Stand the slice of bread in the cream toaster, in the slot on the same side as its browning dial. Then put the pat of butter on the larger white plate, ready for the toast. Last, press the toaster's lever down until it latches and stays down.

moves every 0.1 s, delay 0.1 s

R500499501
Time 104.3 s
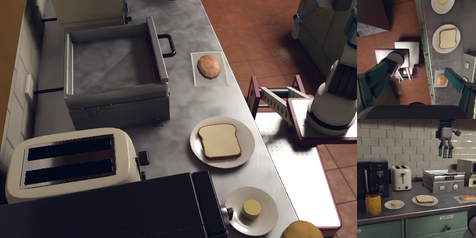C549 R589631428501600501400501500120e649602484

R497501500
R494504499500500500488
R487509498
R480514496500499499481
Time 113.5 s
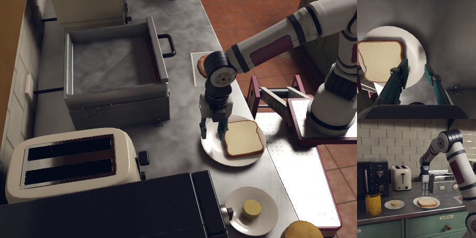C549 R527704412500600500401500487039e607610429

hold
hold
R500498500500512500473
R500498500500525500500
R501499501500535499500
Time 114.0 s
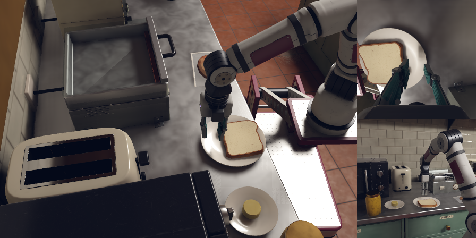C549 R527704412500600500400500499026e607610428

R501499501500543499500e503504487
R501499501500546500500
R501499500500546500500
R500499501500546500500
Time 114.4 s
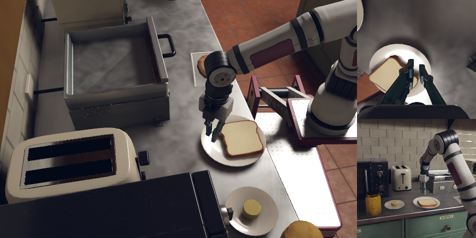C549 R527704412500600500425500566012e609612422

R500499501500546499500e503507484
R501499501500546499500
R501499501500546500500
R500499501500546500500
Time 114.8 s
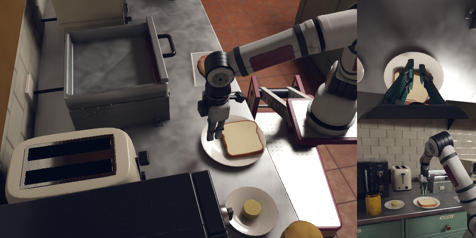C549 R527704412500600500477500597012e610614417

R500499501500546500500e503510481
R501499501500543500500
R502499501500537500500
R507498502500529499500
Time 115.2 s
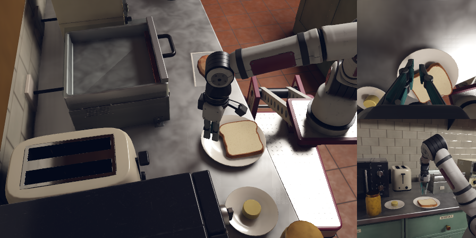C549 R527704412500600500548500588012e611619409

R514498502500522499500
R521499503500519500500e519497495
R527499505500519500500e525495497
R531499505500519500500e528493500
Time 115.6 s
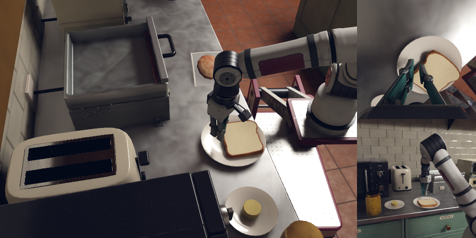C549 R536704413500600500574500568012e619617407

R534499505500518500500e530493501
R536499506500518500500e532494501
R537500506500519499500e533496500
R536501506500519499500e532499498
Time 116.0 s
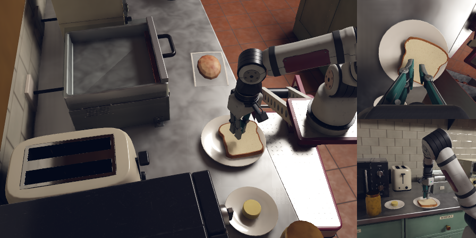C549 R549705415499600499588501547012e630615407

R535502505501518499500
R532501505501516500500
R528501505500515500500
R523501504500511499500
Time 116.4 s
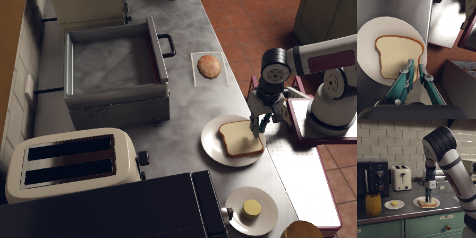C549 R564706417499600500597501522012e644615406

R517501503501507499500
R509500502
R503499501500501499500
hold
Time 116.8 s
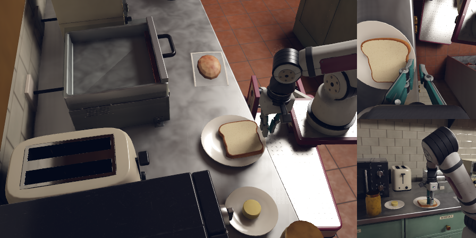C549 R570706418500600500599500513012e652617404

hold
hold
R499499501
hold
R499499501
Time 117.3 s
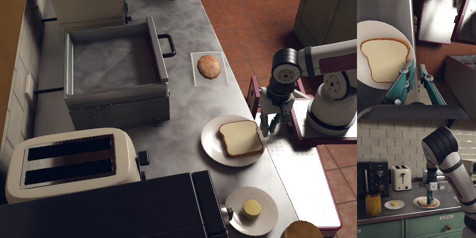C549 R570706418500600500599500513012e651617404

hold
hold
hold
R501503501500500497500
R501508501501500494500
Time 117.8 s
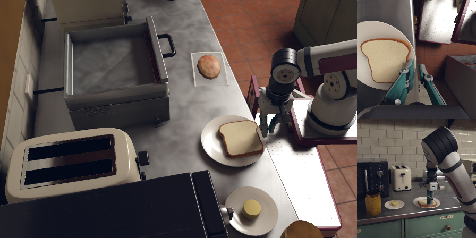C549 R570707418501600500599499513012e650617404

R499510501501499493500
R497510501500499495500
R494507501500500497500
R492503500
